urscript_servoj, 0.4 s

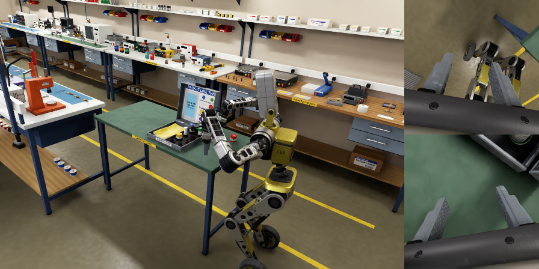R joints 101 59 -95 116 88 -72 23, 455 -197 113, 30 20 -93, 57 -82 1, 66. L joints 145 79 -109 120 118 -115 61, 291 339 251, 0 0 -100, 26 -97 0, 51. Torso joints 315. Base. Camera -232 1607 1019, 36 -82 -44, -90 -42 5
servoj([1.7541, 1.0322, -1.6548, 2.0247, 1.5319, -1.2591, 0.4042]) # right
rq_move(101) # right
servoj([2.5340, 1.3730, -1.8944, 2.0896, 2.0641, -2.0128, 1.0609]) # left
rq_move(138) # left
set_torso([0.315])
set_base([0.000, 0.000, 0.0000])

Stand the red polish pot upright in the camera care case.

servoj([1.7586, 1.3223, -1.6294, 2.1627, 1.6691, -1.3780, -0.0121]) # right
rq_move(94) # right
servoj([2.5348, 1.3721, -1.8939, 2.0892, 2.0642, -2.0134, 1.0612]) # left
set_base([0.000, 0.000, 0.0001])
